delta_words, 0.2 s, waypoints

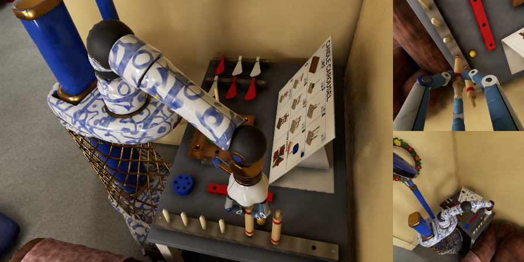R 22 728 365, -1 100 0, 96 1 27, 15, tips 0 -15 146, 13 8 146, -14 8 146. Base. Camera 1694, -11 75 65, 99 14 0

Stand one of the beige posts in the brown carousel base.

R left 1 up 2 tipaway 0 close 15t500515492i480488487m520489488 B500500500
